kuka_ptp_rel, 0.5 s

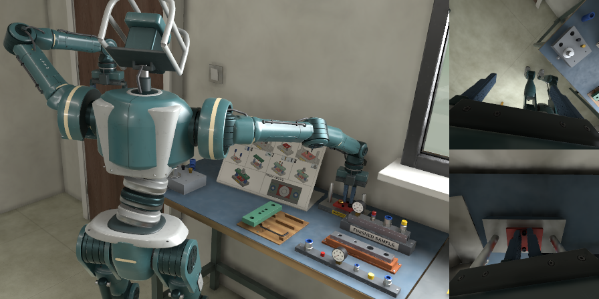R joints 82 64 -122 36 -59 66 162, 417 -670 850, -1 0 -100, -28 -96 0, 13. L joints -16 133 31 116 131 -80 40, 365 268 1161, 0 0 -100, 0 -100 0, 110. Torso joints 427. Base. Camera -1137 -439 1597, 92 16 -36, 18 -98 5

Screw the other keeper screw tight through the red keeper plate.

R: PTP_REL {A1 -1.15, A2 1.24, A3 5.41, A4 1.24, A5 -4.66, A6 1.20, A7 -55.21}
